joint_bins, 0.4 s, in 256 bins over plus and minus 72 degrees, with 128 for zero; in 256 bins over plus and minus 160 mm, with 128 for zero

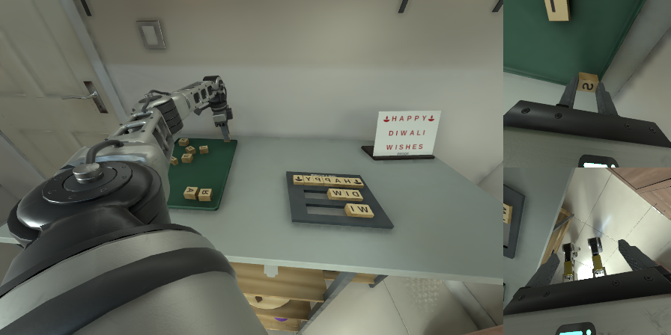R joints 103 36 -80 108 -74 104 -105, 387 -116 184, 0 0 -100, 0 -100 0, 110. L joints 82 72 -75 40 -92 85 111, 425 670 54, 16 -1 -99, 58 81 9, 33. Torso joints 343. Base. Head 52 37. Camera 94 68 390, 49 63 -61, 79 -62 0

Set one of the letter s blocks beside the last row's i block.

128 128 128 128 128 128 128 255 129 135 129 156 126 134 122 46 128 128 128 128 128 128
